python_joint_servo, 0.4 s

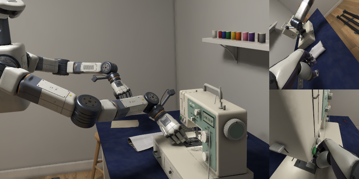R joints 61 16 -66 56 10 -83 143, 768 -234 839, 61 4 -79, 0 -100 -4, 0, tips 15 37 124, 16 57 126, 6 44 74, -10 40 66, -22 39 59. L joints 65 55 -71 97 94 -55 -45, 570 203 894, 17 3 -98, -25 97 -2, 19, tips 15 -30 124, 21 -63 125, 4 -64 125, -13 -64 122, -28 -66 109. Torso joints 674. Base. Camera 329 -1536 1342, 17 96 -20, 98 -19 -5
right.servo_j([1.066, 0.284, -1.151, 0.970, 0.172, -1.443, 2.502])
right.gripper.move(0.000)
right.move_thumb(0.015, 0.037, 0.124)
right.move_index(0.016, 0.057, 0.126)
right.move_middle(0.006, 0.044, 0.074)
right.move_ring(-0.010, 0.040, 0.066)
right.move_little(-0.022, 0.039, 0.059)
left.servo_j([1.137, 0.954, -1.235, 1.686, 1.632, -0.956, -0.782])
left.gripper.move(0.019)
left.move_thumb(0.015, -0.030, 0.124)
left.move_index(0.021, -0.063, 0.125)
left.move_middle(0.004, -0.064, 0.125)
left.move_ring(-0.013, -0.064, 0.122)
left.move_little(-0.028, -0.066, 0.109)
torso.move(0.674)
base.move(0.000, 0.000, 0.000)

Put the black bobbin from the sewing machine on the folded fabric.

right.servo_j([1.063, 0.271, -1.155, 0.939, 0.171, -1.423, 2.505])
right.move_index(0.016, 0.058, 0.126)
right.move_little(-0.021, 0.039, 0.060)
left.servo_j([1.137, 0.950, -1.235, 1.679, 1.634, -0.958, -0.785])
left.gripper.move(0.018)
left.move_thumb(0.015, -0.029, 0.124)
